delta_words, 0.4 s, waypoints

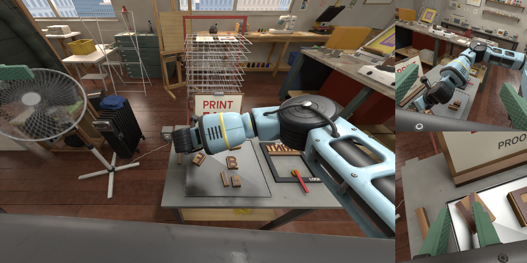R -24 469 417, 9 73 68, 99 -1 -13, 31. L -277 87 168, 95 7 30, 30 1 -95, 110. Base. Camera 543, 0 71 71, 100 0 0

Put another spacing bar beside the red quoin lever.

R left 71 down 20 away 11 tipaway 1 ccw 14 L down 1 tipaway 0 B500500500
